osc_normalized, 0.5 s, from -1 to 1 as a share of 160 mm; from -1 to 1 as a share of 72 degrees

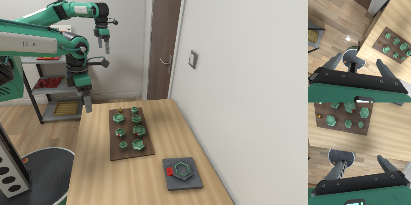R 341 -467 326, 0 0 -100, 0 -100 0, 110. L 577 -29 368, 0 0 -100, 0 -100 0, 110. Base. Camera 248 -1043 706, 49 66 -57, 83 -55 7

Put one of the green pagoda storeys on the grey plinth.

[-0.002, -0.001, 0.000, 0.000, 0.000, 0.000, -1.00, -0.002, 0.000, 0.001, 0.000, 0.000, 0.000, -1.00, -0.142, -0.365, 0.207]
